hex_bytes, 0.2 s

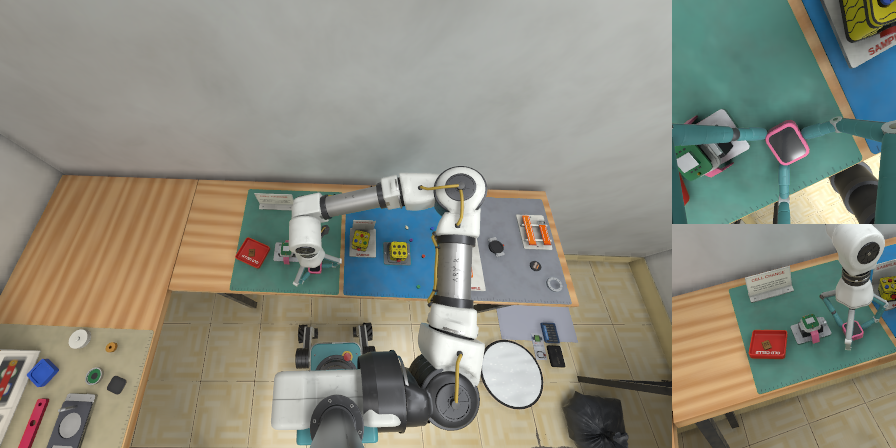R -75 919 241, 0 100 0, 46 0 -89, 50, tips 0 -31 169, 27 16 169, -27 16 169. Camera 911, 0 92 40, 100 0 0

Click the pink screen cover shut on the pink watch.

800800800800800800CC88007FA8417F77FC84580A7FB844
